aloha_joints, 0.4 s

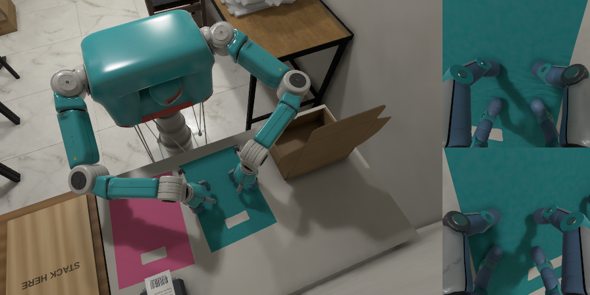R joints 66 22 -49 81 74 -82 16, 499 10 22, 0 42 -91, 70 65 30, 51, tips 0 -32 123, 33 0 123, 0 33 123, -33 0 123. L joints 73 46 -65 92 85 -82 13, 498 157 16, 0 -15 -99, -70 71 -11, 50, tips 0 32 123, 32 0 123, 0 -32 124, -33 0 123. Torso joints 355. Base. Camera 811 -25 944, -46 16 -88, 39 92 -3
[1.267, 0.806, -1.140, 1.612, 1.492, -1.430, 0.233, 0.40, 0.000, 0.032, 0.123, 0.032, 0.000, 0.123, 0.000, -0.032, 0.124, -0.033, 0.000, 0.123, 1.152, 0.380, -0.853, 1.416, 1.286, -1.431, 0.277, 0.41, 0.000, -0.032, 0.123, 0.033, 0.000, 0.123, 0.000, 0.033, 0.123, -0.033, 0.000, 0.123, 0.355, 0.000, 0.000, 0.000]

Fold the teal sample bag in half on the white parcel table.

[1.256, 0.816, -1.138, 1.615, 1.492, -1.423, 0.224, 0.10, 0.000, 0.012, 0.123, 0.012, 0.000, 0.123, 0.000, -0.012, 0.123, -0.013, 0.000, 0.123, 1.138, 0.389, -0.853, 1.424, 1.281, -1.420, 0.268, 0.12, 0.000, -0.013, 0.123, 0.013, 0.000, 0.123, 0.000, 0.013, 0.123, -0.013, 0.000, 0.123, 0.355, 0.000, 0.000, 0.000]
